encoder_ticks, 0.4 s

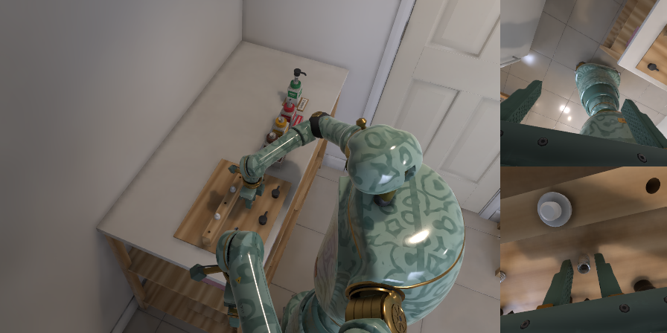R joints 38 55 -55 110 88 -101 92, 390 -291 32, 0 1 -100, -25 -97 -1, 31. L joints 143 53 -108 123 160 -112 103, 350 218 408, 0 0 -100, 0 -100 0, 110. Torso joints 347. Base. Camera 300 562 1292, 7 -63 -77, -99 -15 3
2475,2674,1419,3302,3045,894,3099,31,3671,2646,814,3452,3864,775,3223,110,347,0,0,2048

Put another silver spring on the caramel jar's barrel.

2475,2675,1418,3306,3042,893,3102,18,3671,2646,814,3451,3863,775,3223,110,347,0,0,2048
